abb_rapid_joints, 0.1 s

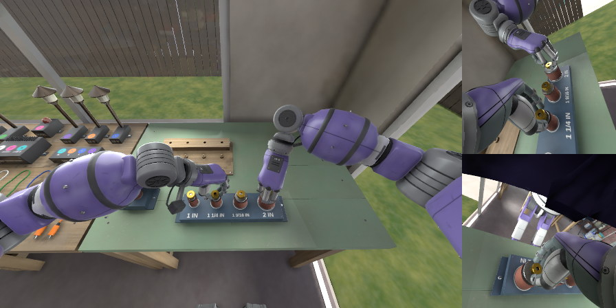R joints 86 39 -74 97 106 -97 -100, 379 -119 98, 1 2 -100, -92 39 0, 23, tips 15 28 124, 24 66 125, 6 65 125, -10 40 63. L joints 68 49 -66 130 51 -64 17, 376 49 97, -1 1 -100, -54 84 1, 23, tips 15 -28 124, 24 -66 125, 7 -66 125, -10 -40 65. Torso joints 462. Base. Head 0 48. Camera 151 0 528, 67 0 -74, 0 -100 0
T_ROB_R: MoveAbsJ [85.8,39.2,-74.5,96.6,106.1,-97.0,-100.2], vmax, fine, tool0;
T_ROB_R: g_MoveTo 22.5;
T_ROB_R: Set_thumb [14.7,28.0,124.1];
T_ROB_R: Set_index [24.0,65.6,125.4];
T_ROB_R: Set_middle [6.3,65.5,124.9];
T_ROB_R: Set_ring [-9.8,40.1,62.9];
T_ROB_L: MoveAbsJ [68.1,48.7,-65.6,130.2,51.5,-64.0,17.2], vmax, fine, tool0;
T_ROB_L: g_MoveTo 22.7;
T_ROB_L: Set_thumb [15.2,-28.1,124.4];
T_ROB_L: Set_index [23.8,-65.8,125.2];
T_ROB_L: Set_middle [6.6,-65.8,125.2];
T_ROB_L: Set_ring [-10.1,-40.3,64.7];
Set_torso [462.4];
Set_base [0.0,0.0,0.0];
Set_head [-0.1,48.0];

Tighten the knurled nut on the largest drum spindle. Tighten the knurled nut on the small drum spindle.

T_ROB_R: MoveAbsJ [89.4,35.9,-79.5,94.6,106.1,-101.3,-109.3], vmax, fine, tool0;
T_ROB_R: g_MoveTo 11.9;
T_ROB_R: Set_thumb [15.4,33.9,123.0];
T_ROB_R: Set_index [23.5,63.8,124.9];
T_ROB_R: Set_middle [5.9,63.9,124.4];
T_ROB_R: Set_ring [-9.9,39.9,65.7];
T_ROB_L: MoveAbsJ [64.8,46.9,-64.6,133.6,39.8,-70.5,33.2], vmax, fine, tool0;
T_ROB_L: g_MoveTo 11.6;
T_ROB_L: Set_thumb [15.2,-34.4,122.9];
T_ROB_L: Set_index [23.3,-63.9,124.7];
T_ROB_L: Set_middle [6.1,-63.5,124.2];
T_ROB_L: Set_ring [-10.1,-40.4,65.1];
Set_base [-0.2,0.2,0.0];
